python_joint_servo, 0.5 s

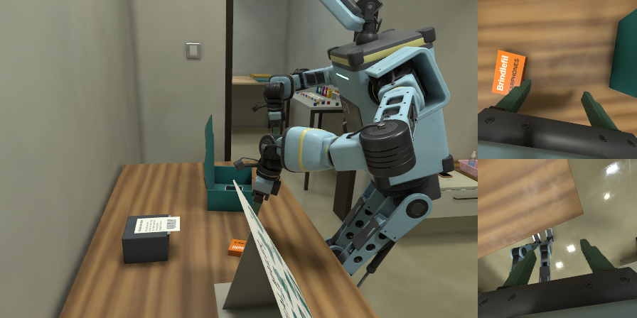R joints 86 62 -80 130 79 -90 67, 342 -258 912, -7 1 -100, 0 -100 -1, 79. L joints 75 68 -78 118 59 -68 45, 434 329 849, 24 -3 -97, -15 -99 -1, 89. Torso joints 463. Base. Camera 458 1262 1333, 3 -94 -33, -100 -3 2
right.servo_j([1.497, 1.083, -1.394, 2.275, 1.373, -1.570, 1.172])
right.gripper.move(0.079)
left.servo_j([1.314, 1.186, -1.362, 2.061, 1.029, -1.195, 0.791])
left.gripper.move(0.089)
torso.move(0.463)
base.move(0.000, 0.000, 0.000)

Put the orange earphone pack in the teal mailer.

right.servo_j([1.497, 1.085, -1.394, 2.275, 1.373, -1.569, 1.170])
left.servo_j([1.314, 1.185, -1.362, 2.062, 1.028, -1.197, 0.792])
base.move(0.012, 0.073, 0.002)
